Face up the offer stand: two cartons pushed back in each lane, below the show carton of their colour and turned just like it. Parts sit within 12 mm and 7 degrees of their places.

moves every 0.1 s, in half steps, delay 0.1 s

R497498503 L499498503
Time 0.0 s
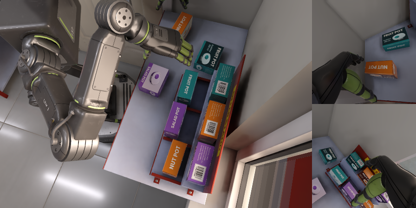C570 R497650340500600500600500506096t515488623i521606624m504606625r487607622l472604602e443637277 L502711435500600500400500494096t515512623i521394624m504394625r487393622l472396602e442721467

B499496496
B495487484
R497498497 B490475469
B484463455
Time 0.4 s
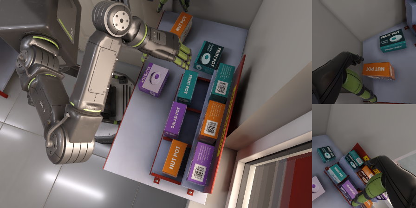C570 R496650337500600500600500504096t515488623i521606624m504606625r487607622l472604602e441637274 L503712432500600500400500496096t515512623i521394624m504394625r487393622l472396602e443721463

B480454445
L492494490 B478450439
B478449438
B479452441
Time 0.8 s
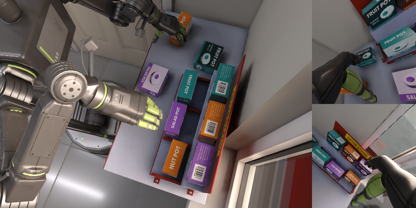C570 R473650293500600501599500485096t515488623i521606624m504606625r487607622l472604602e412638247 L498711386500600501401500515096t515512623i521394624m504394625r487393622l472396602e446721434

B482457447
B485466457
B490476470
B495488485
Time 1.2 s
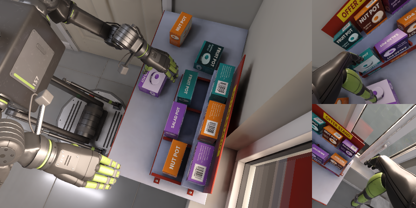C570 R450650264501600501596500471096t515488623i521606624m504606625r487607622l472604602e382637226 L488711352500600501404500529096t515512623i521394624m504394625r487393622l472396602e444721405

hold
hold
hold
hold
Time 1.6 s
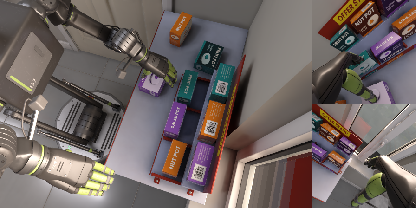C570 R449650263500600500595500469096t515488623i521606624m504606625r487607622l472604602e377637223 L488711350500600500405500531096t515512623i521394624m504394625r487393622l472396602e443721401

hold
hold
hold
hold
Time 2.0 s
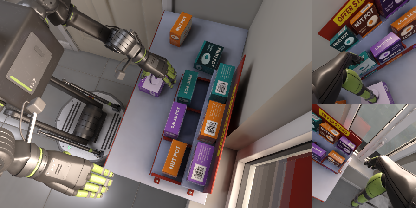C570 R448650261500600501595500469096t515488623i521606624m504606625r487607622l472604602e376637223 L487711349500600501405500531096t515512623i521394624m504394625r487393622l472396602e443721400

hold
R497498505505506503500 L508484499494500496500e511490509
R497500505515516506500 L514470497491498492500e520482516
R501504508527530510500 L513468519497494499500e537464540
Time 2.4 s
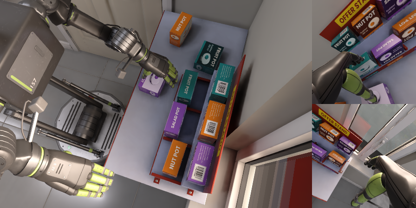C570 R448650262499600504594502466096t515488623i521606624m504606625r487607622l472604602e376637223 L489709349502600498405503531096t515512623i521394624m504394625r487393622l472396602e444720401

R503510514536542518500 L514468546504486505500e560428583
R506514519544552523500 L522458564509474501500e573384615
R510514522547560526500 L528452575511466494500e561360619
R509516520546562529500 L530464583501480491500e518390623
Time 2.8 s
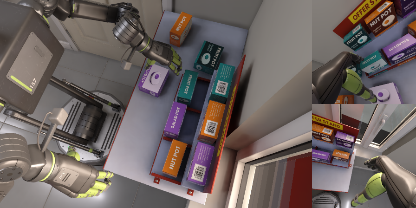C570 R449653266491594534576529441096t515488623i521606624m504606625r487607622l472604602e380637224 L493701359503600503401502516096t515512623i521394624m504394625r487393622l472396602e456704417

R508516518544562531500 L533480584489500491500e472448622
R509516520543562532500 L534478575485520486500
R512516523541562533500 L535464564489530480500
R514520523539562535500 L527464548495526480500
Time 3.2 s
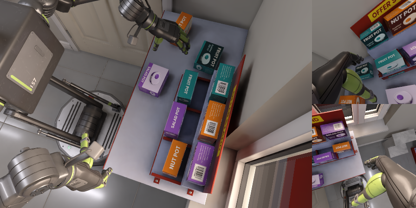C570 R452655271494577564539561430096t515488623i521606624m504606625r487607622l472604602e385638226 L500697374510599497402510517096t515512623i521394624m504394625r487393622l472396602e453689443

R515522520538560538500 L517474530499516485500
R517522520536560538500 L509486514
R518522523536558538500 L501494504501502497500
R520524527539558542500e513516502 L498496501499500498500
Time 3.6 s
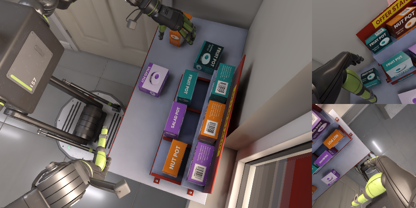C570 R457660277512553584481584450096t515488623i521606624m504606625r487607622l472604602e389641226 L505691381519598494407520530096t515512623i521394624m504394625r487393622l472396602e446685453

R521526531539558542500e508518499
R522526535539556542500
R524524538542554543500
R527524542544554542500
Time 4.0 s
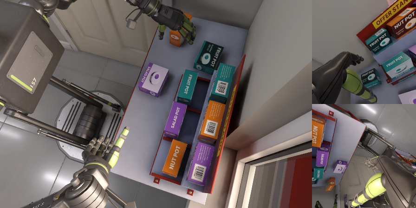C570 R463665284533536587445582487096t515488623i521606624m504606625r487607622l472604602e391646226 L505691381520598493407521530096t515512623i521394624m504394625r487393622l472396602e446685453

R527522543545554540500
R528522545547552539500
R529520549550552540500
R532518550550552540500e494530496
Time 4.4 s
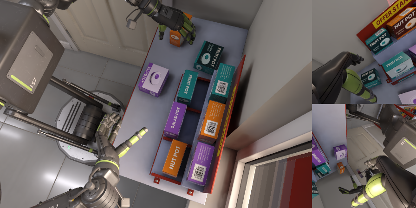C570 R471670294561520576427551545096t515488623i521606624m504606625r487607622l472604602e391654225 L505691381520598493407521530096t515512623i521394624m504394625r487393622l472396602e446685453

R530516551549552538500
R528516552547554539500
R526516550547554539500
R521514550547552539500
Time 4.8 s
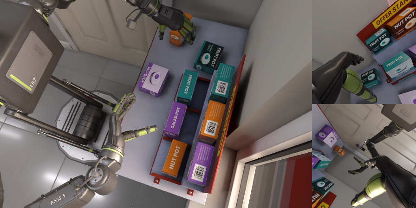C570 R480674305583519553445505583096t515488623i521606624m504606625r487607622l472604602e389660224 L505691381520598493407521530096t515512623i521394624m504394625r487393622l472396602e446685453

R516516547546552541500
R514516546545552544500
R512516547543550545500
R513514544543550545500
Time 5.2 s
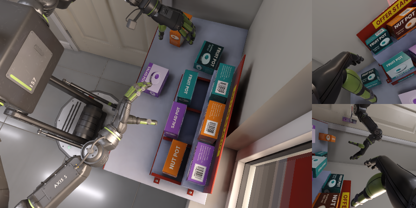C570 R485679314590535527488461591096t515488623i521606624m504606625r487607622l472604602e391665225 L505691381520598493407521530096t515512623i521394624m504394625r487393622l472396602e446685453

R514512542543548547500
R520510540545546546500 L497498499
R526506540545546546500
R531504536545546546500
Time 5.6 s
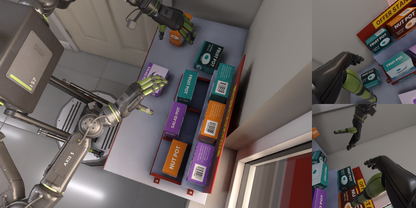C570 R489684322579560512537438569096t515488623i521606624m504606625r487607622l472604602e402669232 L505691381520598493407521530096t515512623i521394624m504394625r487393622l472396602e446685453

R537502534547546545500
R539502535549546545500
R541502535549544545500
R541504535547544545500e557506576
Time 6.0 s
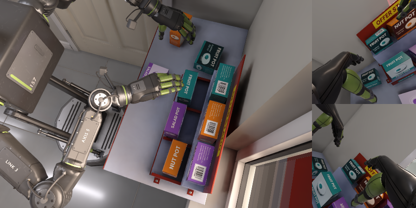C570 R497686330557581515577441526096t515488623i521606624m504606625r487607622l472604602e417675246 L505691381520598493407521530096t515512623i521394624m504394625r487393622l472396602e446685453

R537506534546544548500e551502576
R528510533543540545500e541504571
R520512529536532538500
R511510520524522528500
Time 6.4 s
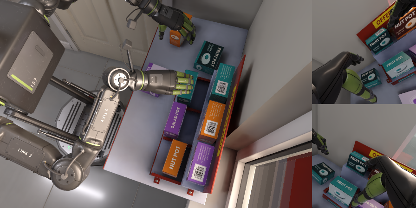C570 R504689339533589530594471482096t515488623i521606624m504606625r487607622l472604602e428676262 L505691381520598493407521530096t515512623i521394624m504394625r487393622l472396602e446686453

R506504511514514516500
R501502504506508506500
hold
hold
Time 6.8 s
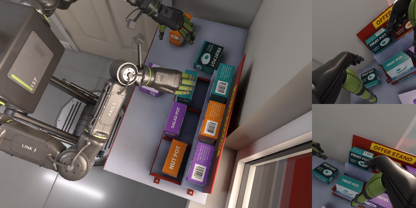C570 R505691341526590536595485471096t515488623i521606624m504606625r487607622l472604602e430677269 L505691381520598493407521530096t515512623i521394624m504394625r487393622l472396602e446686453

R497496499500498500500
hold
hold
hold
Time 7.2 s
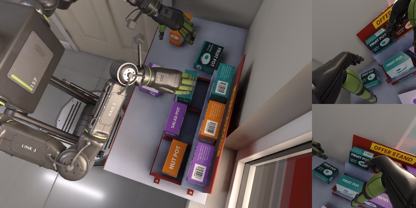C570 R505691341525590536595485472096t515488623i521606624m504606625r487607622l472604602e430677269 L505691381520598493407521530096t515512623i521394624m504394625r487393622l472396602e446686453

hold
R495496497
L495496497
R495496497
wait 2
R527522516t500503501i500497501m500496500r500497500l500498501
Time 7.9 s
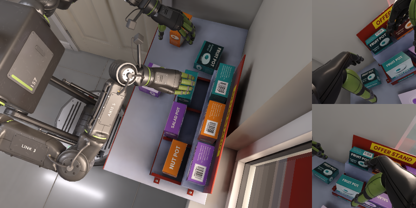C570 R505691341525590536595485472096t515488623i521606624m504606625r487607622l472604602e430677268 L504691381520598493407521530096t515512623i521394624m504394625r487393622l472396602e446686453

R553552533499502498500t500512501i500488501m500488500r500488500l500491505
R556586536m500488500r500488500
R543604528t500512500i500489500m500488500r500488500e500540544
R525598517t500510501i500496500m500498500r500495500l501495502e496538531
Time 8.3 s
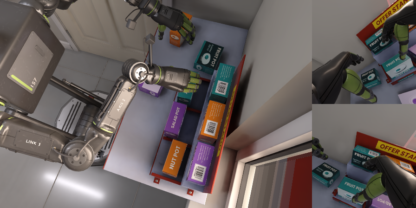C570 R514701347526590536594484471083t515498625i521595626m504597625r488597622l472598606e432681277 L505691381520598493407521530096t515512623i521394624m504394625r487393622l472396602e446686453

R511574507t500503500i500497500m500497500r500497500e496526518
R502540499499500498500e498510507
Re501500504
R497498499
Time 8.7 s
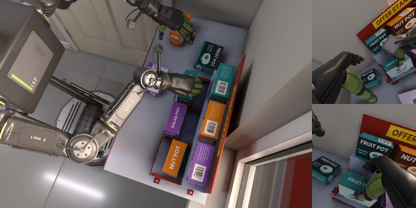C570 R518718349526590536594484471072t515504625i521590625m504592625r488591622l473591608e431686281 L505691381520598493407521530096t515512623i521394624m504394625r487393622l472396602e446686453

Rm500499500
hold
R497498499
R497504499
R499516498e499504504
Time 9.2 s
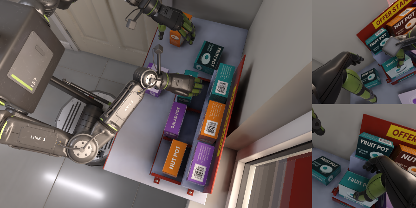C570 R518718349527590535594483471072t515503624i521590625m504590625r488591622l473591609e431686281 L505691381520598493407521530096t515512623i521394624m504394625r487393622l472396602e446686453

R499528498500502500500e501496502
R499536498e503492501
R499538498e503492503
R497536499e501498504
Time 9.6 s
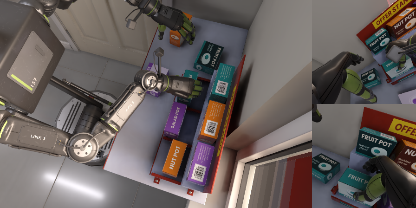C570 R519724349527590535594483471072t515503624i521590625m504590625r488591622l473591609e432686281 L505691381520598493407521530096t515512623i521394624m504394625r487393622l472396602e446686453

R497526499t500512500i500488500m500488500r500488500l499488501
R497516499
R496508499t500512500i500489500m500488500r500488500l500501500
Rt500497500i500499500
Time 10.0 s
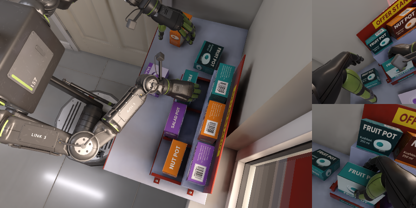C570 R519731349527590535594483471056t515511625i521581626m504582625r488583622l472582610e431686282 L505691381520598493407521530096t515512623i521394624m504394625r487393622l472396602e446686453

Rt499501500i500499500m500501500r500495500l500502499
Rt499507500i500497500m500501500l500497501
Rt500515498i500494499m500500499
Rt501515498i500493499m500496499r500497499l500501500
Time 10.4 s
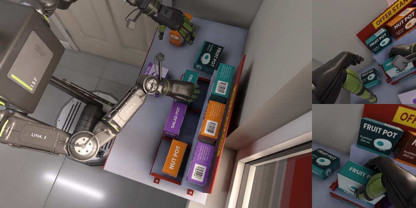C570 R519731349527590535594483471055t515511625i521580626m504580626r488577622l473586610e431687282 L505691381520598493407521530096t515512623i521394624m504394625r487393622l472396602e446686453

Rt500515498i500492499m500495499l501500500
hold
Rr500498500
R496490499502500499500
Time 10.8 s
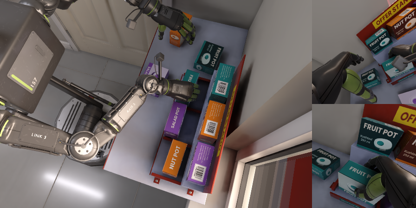C570 R519731349527590535594483471052t516512624i521580625m504578625r487576621l473588609e431687282 L505691381520598493407521530096t515512623i521394624m504394625r487393622l472396602e446686453

R494476500t498514498
R489458499506502504500
R484446501512504511500
R478444503524508519500
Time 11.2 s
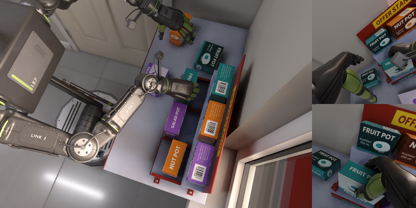C570 R518727349526589537594486470052t516512624i521579625m504578625r487576622l473588609e432685280 L505691381520598493407521530096t515512623i521394624m504394625r487393622l472396602e446686453

R473452503535510528500e501484485
R472462503542512536500
R470466504547514539500
R468472505550514540500
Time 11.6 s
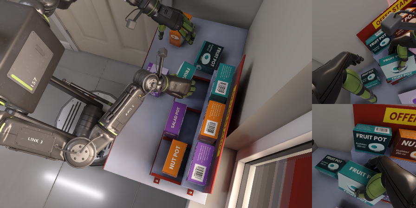C570 R512717351511582556592513462052t516512624i521579625m504578625r487576622l473588609e432682277 L505691381520598493407521530096t515512623i521394624m504394625r487393622l472396602e446686453

R468472505550514542500
R468474498548514543500
R465478491548514543500
R463480479550516542500e478530472 L493496492499504498500m500501500r500501500
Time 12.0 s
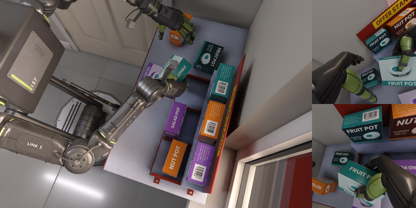C570 R505710353497557582577554466052t516512624i521579625m504578625r487576622l473588609e429687274 L505691381520598493407521530096t515512623i521394624m504394625r487393622l472396602e446686453

R462484469550516542500 L487492481497508497500
R461486458550514542500 L477486463492516494500t500497501i500502501r500503500l500502501
R457488449550514542500 L464480443486528490500t500488503i500506502m500503501
R455492437550514542500 L453476423481540487500t500496501i500504501m500505500r500504500l500503502
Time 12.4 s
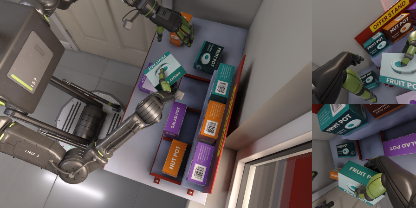C570 R497706347495520598550585485052t516512624i521579625m504578625r487576622l473588609e422695266 L502690377521597489409524535096t515512623i521395624m504395625r488395622l472396602e446686453

R454494427550514540500 L445472407478548484500t500495501i500504501m500503500r500503500
R455496416550514540500 L443470399475550483500t500487502i500508502m500504500r500505500l500504502
R452498409550514542500 L441470395473552484500t500499500i500499499m500504500l500503501
R452500402550514542500 L441472395473552484500t500499499m500504500r500505500l500502501
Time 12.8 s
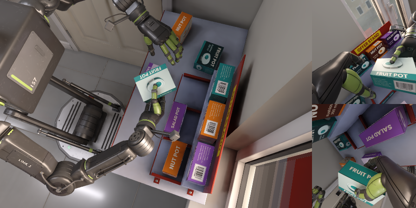C570 R488703332506482598520597516052t516512624i521579625m504578625r487576622l473588609e408707257 L492684356524591466430541558086t515503625i521404627m504399626r488399622l472399604e447691449

R451500400550514540500 L441472395475552483500m500504500r500504500l500499500
R454498408546512537500e426524470 L447478400475552483500t500500499i500502498m500504500r500505500l500504502
R461498422541510533500 L455490405476550485500t500498500m500505500l500501501
R470496443529508524500 L467508420478542486500i500501499m500500499r500501500l500503501
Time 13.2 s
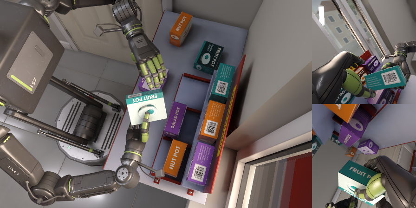C570 R479702310527453584495587550052t516512624i521579625m504578625r487576622l473588609e391714249 L479678332516579441463560571082t515501625i521405627m504404626r488405622l472401605e450698439

R480498465518504515500 L483520443483532489500t500486501i500497501m500504500r500501500l500501500
R488498483511502507500 L493520468489520493500t500498500i500499500m500501500
R496496495505502503500 L497508491495508497500t500493500i500505499m500503500
R499496503 L498500501t501484499i500513499m500505499
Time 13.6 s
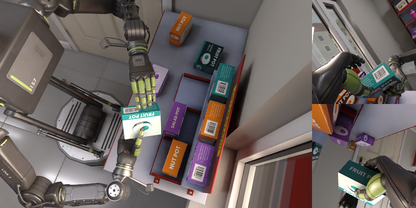C570 R475702300538445574486576564052t516512624i521579625m504578625r487576622l473588609e383716247 L475681318505570429486571569072t515493625i521405627m504408625r488407622l473409608e451703431

Rt498515499l499500500 Lt500504499i500498499m499500500
L498498501i500497499m500499500
hold
hold
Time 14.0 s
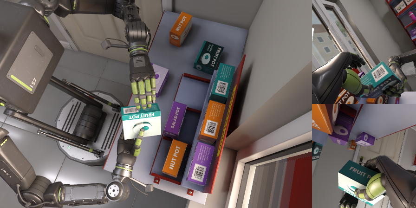C570 R475702300538444574486576564052t516512625i521579625m504578625r487576622l472588610e383717247 L475681318505570429486571569068t515493625i521409626m504409625r488407622l473409609e451704430

R499498504
Rt497515498r501498500l501501500
hold
hold
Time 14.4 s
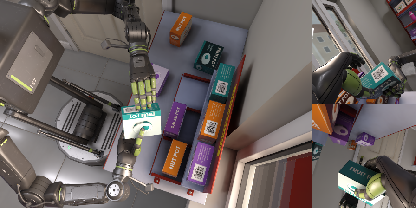C570 R475702300538444574486576564051t516512625i521579625m504578625r487576622l472588610e383717247 L475681318505570429486571569075t515498624i521408625m504408625r488407622l473409609e451704430

L500510494500498506500t500499500i500501500m500501500r500502500l499498499
L501524485499496511500t500498500i500502500
L500536475499496511500m500502500r500502500
Rt500514498l500499500 L498540469499498509500t500499500m500501500
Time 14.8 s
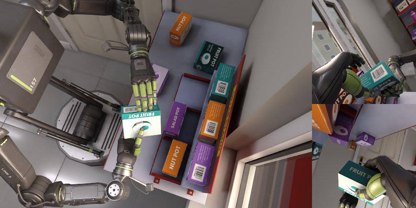C570 R475702300538444574486576564051t514512625i521579625m504578625r488576622l473589609e383717247 L475684317503570429482571568073t515497624i521409625m504409625r488408621l473410609e451705429

L498540469500498506500
L497534473t500493500i500508500m500506500r500506500l500504500
L495524480t500487500i500514500m500512500r500512500l500510500
L496512489t500487500i500513500m500512500r500512500l499508500
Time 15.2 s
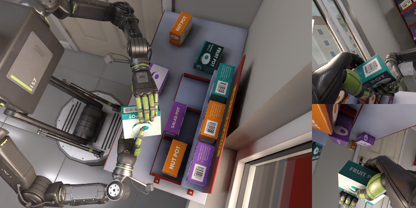C570 R475702300538444574486576564051t514512624i521579625m504578625r488576622l473588609e383717247 L475692310501570428478570568069t515495624i521411625m504411625r488410622l473412609e449710424

L497506497t500495500i500505500m500506500r500506500l499494498
Lt500502500i500499500m500505500r500505500
L498500501t500496500i500502500m500501500r500501500l500498500
Lt501490500i500506500l500501500
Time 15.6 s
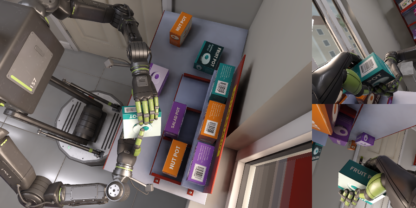C570 R475702300538445574486576564051t515513624i521579625m504578625r488577622l473588609e383717247 L475694308501570428478570568053t515489624i521421625m504421625r488420622l472411609e449711423

R499496503 Lt501483498i500508499m500502499r500501500
Lt501485498l500501500
Lt501485498i500509499m500505499l500501500
hold
Rt500510499i500494499r500497499 Ll500501500
Rt500503500i500498500m500499500r500499500
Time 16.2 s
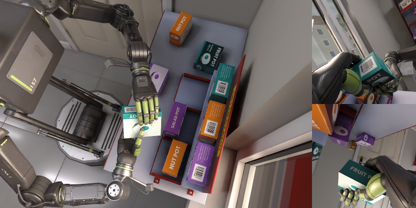C570 R475702300538445574486576564051t515513624i521579625m504578625r488576622l473588609e383717247 L475694308501570429478570568050t515487624i521422625m504421625r488420622l472414609e449711423

Rt500499500i500501500m500501500r500501500l500501500
Rt500497500i500503500m500504500r500504500
Rt499495500i500505500m500506500r500506500l500504499
Rt499488500i500513500m500514500r500516500l500509496
Rt500491500i500511500m500511500l500507497
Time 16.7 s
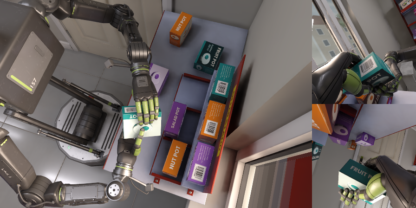C570 R475702300538444574486576564056t516510624i521582625m504580625r488579622l473589609e383717247 L475695308501570429478570568051t515487624i521422625m504421625r488420622l472415609e448711423

Ri500507500r500509500l499507497
Rt500499500i500501500l499505498
Rl499503499
R497500499l500498501
